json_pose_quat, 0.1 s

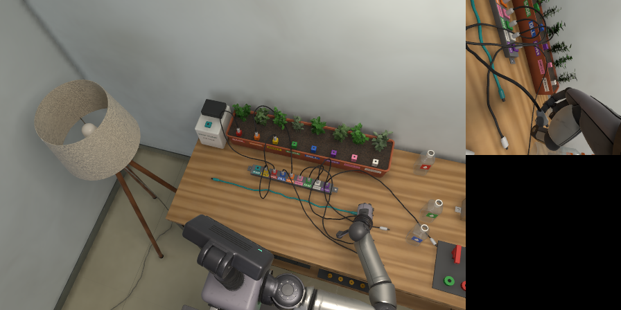R 465 -359 939, 16 -35 -92, 97 24 8, 2, tips 15 28 90, 16 48 91, 5 36 57, -8 34 51. Base. Camera -73 -231 2460, 38 27 -89, 33 -93 -15
{"arm": {"position": [0.465, -0.359, 0.939], "rotation": [0.178, 0.611, 0.766, -0.089], "gripper": 0.002, "thumb": [0.015, 0.028, 0.090], "index": [0.016, 0.048, 0.091], "middle": [0.005, 0.036, 0.057], "ring": [-0.008, 0.034, 0.051]}, "base": [0.000, 0.000, 0.000]}

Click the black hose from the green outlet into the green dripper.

{"arm": {"position": [0.471, -0.362, 0.995], "rotation": [0.139, 0.664, 0.735, -0.020], "gripper": 0.000, "thumb": [0.016, 0.034, 0.087], "index": [0.017, 0.042, 0.088], "middle": [0.005, 0.036, 0.055], "ring": [-0.008, 0.034, 0.049]}}
